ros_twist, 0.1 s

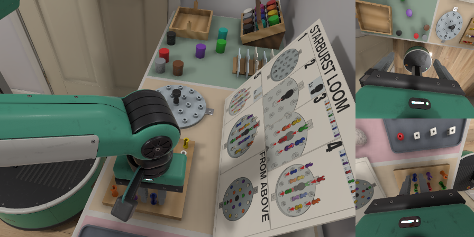R 679 -343 840, 0 0 -100, -99 -10 0, 22. L 551 154 1119, 0 0 -100, 0 -100 0, 110. Camera 756 -556 1302, -12 67 -73, 98 22 4

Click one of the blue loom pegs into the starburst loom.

right_twist: {linear: {x: 0.006, y: 0.005, z: -0.023}, angular: {x: 0.00, y: 0.00, z: 0.00}}
right_gripper: {position: 0.022}
left_twist: {linear: {x: 0.000, y: 0.000, z: 0.000}, angular: {x: 0.00, y: 0.00, z: 0.00}}
left_gripper: {position: 0.110}
